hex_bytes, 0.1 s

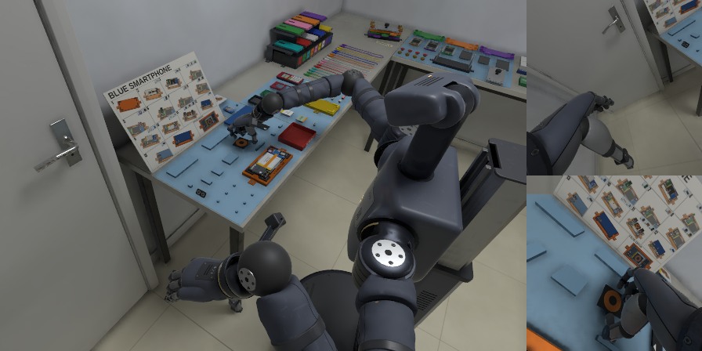R -30 774 989, 0 100 -1, -89 1 45, 33, tips 15 14 109, 15 80 110, 7 44 74, -10 40 66, -22 39 60. L -64 581 274, 0 100 0, 93 0 -37, 96, tips 15 12 123, 21 -106 124, 4 -106 125, -13 -107 122, -28 -104 102. Base. Camera 800, 5 69 72, 100 -7 0

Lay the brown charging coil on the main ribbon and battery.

7F4817820800800800A7F800800800800800800800800800800800800800800800800800800800800800000800800800800800800800800800800800800800800800800800800
